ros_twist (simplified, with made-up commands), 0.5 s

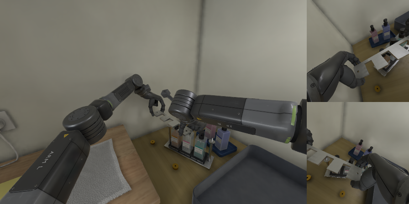R 604 108 963, 16 25 -96, 85 -52 0, 45, tips 15 13 124, 24 73 125, 6 73 125, -10 42 56, -22 41 51. L 716 296 964, -8 -12 -99, -85 52 0, 45, tips 15 -15 124, 24 -75 126, 7 -75 125, -10 -43 56, -22 -42 51. Base. Head 25 14. Camera 172 42 1292, 82 41 -40, 42 -90 -7

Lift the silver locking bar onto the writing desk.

right_twist: {linear: {x: -0.080, y: 0.052, z: -0.063}, angular: {x: -0.01, y: 0.00, z: -0.02}}
right_gripper: {position: 0.030}
right_thumb: {thumb_x: 0.000, thumb_y: 0.000, thumb_z: 0.000}
right_index: {index_x: 0.000, index_y: 0.000, index_z: 0.000}
right_middle: {middle_x: 0.000, middle_y: 0.000, middle_z: 0.000}
right_ring: {ring_x: 0.000, ring_y: 0.000, ring_z: 0.000}
right_little: {little_x: 0.000, little_y: 0.000, little_z: 0.000}
left_twist: {linear: {x: -0.074, y: 0.049, z: -0.061}, angular: {x: 0.00, y: 0.00, z: -0.02}}
left_gripper: {position: 0.030}
left_thumb: {thumb_x: 0.000, thumb_y: 0.000, thumb_z: 0.000}
left_index: {index_x: 0.000, index_y: 0.000, index_z: 0.000}
left_middle: {middle_x: 0.000, middle_y: 0.000, middle_z: 0.000}
left_ring: {ring_x: 0.000, ring_y: 0.000, ring_z: 0.000}
left_little: {little_x: 0.000, little_y: 0.000, little_z: 0.000}
cmd_vel: {linear: {x: 0.000, y: 0.000}, angular: {z: 0.000}}
head: {pan: 0.00, tilt: 0.00}
